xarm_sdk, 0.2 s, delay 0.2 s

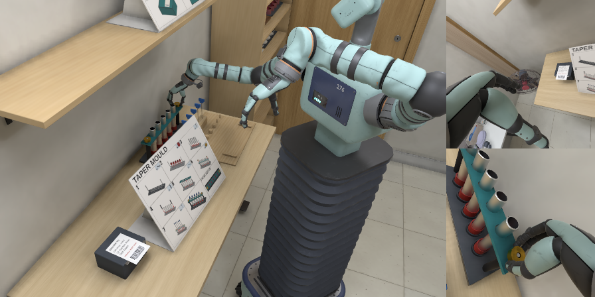R 307 -671 127, -1 1 -100, 95 -32 -1, 21, tips 14 23 104, 20 56 105, 5 57 105. L 439 113 551, 0 0 -100, -100 0 0, 81, tips 13 10 103, 18 -89 104, 3 -90 105. Base. Camera 949 743 1067, -43 -67 -61, -86 51 5
right.set_servo_cartesian([307.3, -671.3, 127.0, -179.3, -0.3, 71.4])
right.set_gripper_position(225)
right.move_thumb(13.5, 23.0, 104.1)
right.move_index(19.6, 56.4, 104.8)
right.move_middle(5.0, 57.3, 104.7)
left.set_servo_cartesian([439.4, 112.9, 551.4, 179.8, 0.2, -89.9])
left.set_gripper_position(850)
left.move_thumb(12.7, 10.3, 103.3)
left.move_index(17.8, -89.0, 104.3)
left.move_middle(3.4, -89.5, 105.2)
base.move(0.0, 0.0, 0.0)

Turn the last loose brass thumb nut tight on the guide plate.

right.set_servo_cartesian([309.1, -672.0, 126.7, -179.8, -0.4, 18.5])
right.set_gripper_position(59)
right.move_thumb(15.5, 50.5, 91.8)
right.move_index(18.1, 43.3, 100.2)
right.move_middle(4.4, 43.3, 98.6)
left.set_servo_cartesian([439.1, 113.3, 551.4, 179.8, 0.2, -89.9])
base.move(0.0, -0.1, 0.0)
